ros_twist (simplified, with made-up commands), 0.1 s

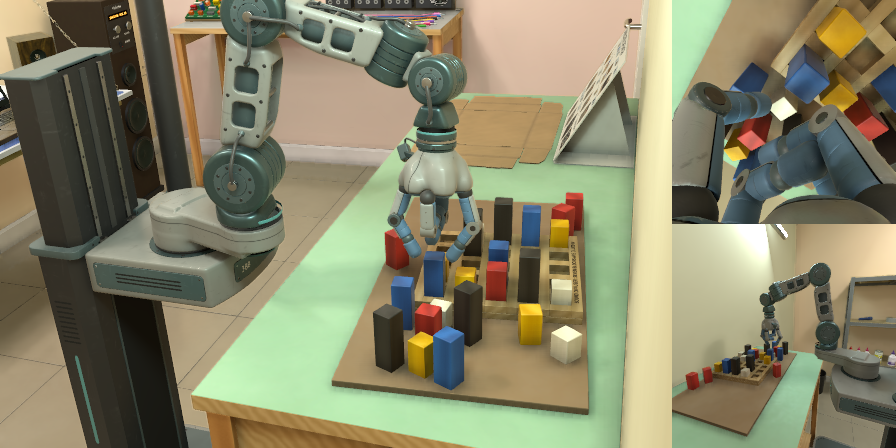R 537 -65 983, 0 -13 -99, 100 -1 0, 38, tips 0 -29 158, -16 0 128, 0 29 158, 22 0 96. Base. Camera 803 -1114 1536, -34 84 -42, 94 35 -7

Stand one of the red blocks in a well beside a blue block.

twist: {linear: {x: 0.032, y: -0.197, z: -0.011}, angular: {x: 0.29, y: 0.00, z: -0.30}}
gripper: {position: 0.039}
thumb: {thumb_x: 0.000, thumb_y: 0.000, thumb_z: 0.000}
index: {index_x: 0.000, index_y: 0.000, index_z: 0.000}
middle: {middle_x: 0.000, middle_y: 0.000, middle_z: 0.000}
ring: {ring_x: 0.000, ring_y: 0.000, ring_z: 0.000}
cmd_vel: {linear: {x: 0.000, y: 0.000}, angular: {z: 0.00}}
